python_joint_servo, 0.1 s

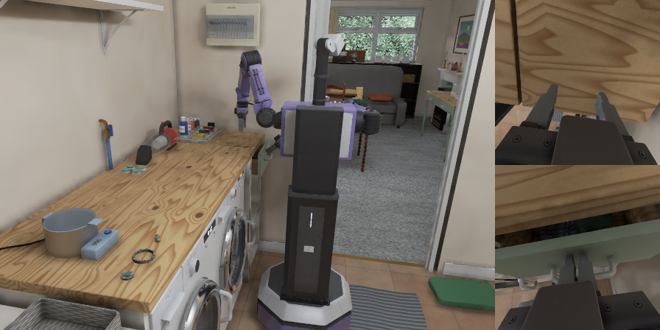R joints 94 -9 59 75 -46 -15 -28, 444 269 842, 4 76 -65, 100 -5 0, 9. L joints 170 17 -23 115 1 -58 86, 409 428 994, 1 1 -100, 100 -5 1, 62. Torso joints 715. Base. Camera -1712 59 1509, 93 15 -33, 16 -99 1
right.servo_j([1.636, -0.159, 1.033, 1.304, -0.804, -0.262, -0.483])
right.gripper.move(0.009)
left.servo_j([2.965, 0.294, -0.403, 2.001, 0.012, -1.008, 1.499])
left.gripper.move(0.062)
torso.move(0.715)
base.move(0.000, 0.000, 0.000)

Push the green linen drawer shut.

right.servo_j([1.626, -0.177, 1.037, 1.279, -0.801, -0.265, -0.483])
right.gripper.move(0.010)
left.servo_j([2.963, 0.296, -0.404, 2.000, 0.012, -1.008, 1.498])
